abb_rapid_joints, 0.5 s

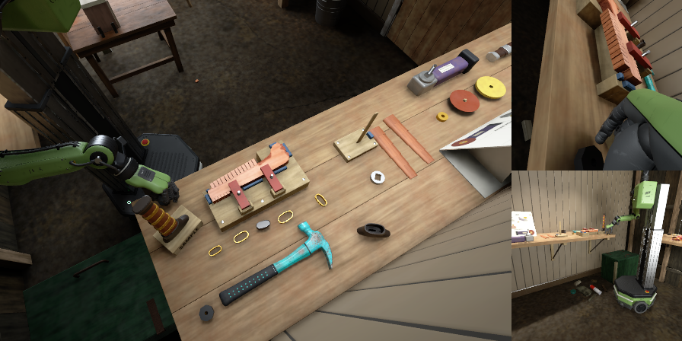R joints -32 39 122 -56 26, 327 -350 844, 0 -31 -95, 100 -1 1, 34, tips 15 13 125, 15 81 125, 6 43 74, -10 40 66. Torso joints 783. Base. Camera 624 -613 1623, -3 43 -90, 100 6 -1
MoveAbsJ [-32.5,38.9,122.3,-56.0,25.6], vmax, fine, tool0;
g_MoveTo 34.4;
Set_thumb [15.2,12.7,124.6];
Set_index [15.3,80.9,125.3];
Set_middle [6.0,43.2,73.8];
Set_ring [-10.0,40.1,65.7];
Set_torso [783.3];
Set_base [0.0,0.0,0.0];

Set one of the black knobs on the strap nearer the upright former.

MoveAbsJ [-32.2,38.0,121.3,-55.0,24.7], vmax, fine, tool0;
g_MoveTo 25.0;
Set_thumb [15.2,21.7,124.6];
Set_index [15.3,72.9,125.2];
Set_middle [5.9,43.4,73.6];
Set_ring [-10.0,40.3,65.3];
